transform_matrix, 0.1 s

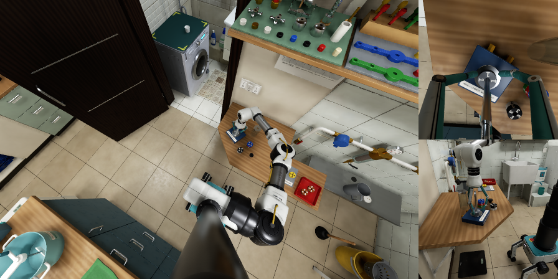R 587 61 837, 0 0 -100, -44 -90 0, 58, tips 0 -35 199, 31 17 199, -31 18 199. Base. Camera 29 23 1977, 31 18 -93, 48 -88 0
matrix: 0.896 -0.445 0.003 0.587 -0.445 -0.896 0.000 0.061 0.003 -0.002 -1.000 0.837; gripper: 0.058; thumb: 0.000 -0.035 0.199; index: 0.031 0.017 0.199; middle: -0.031 0.018 0.199
base: 0.000 0.000 0.000

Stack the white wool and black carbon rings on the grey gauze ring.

matrix: 0.896 -0.445 0.003 0.587 -0.445 -0.896 0.001 0.062 0.003 -0.002 -1.000 0.894; gripper: 0.059; thumb: 0.000 -0.036 0.199
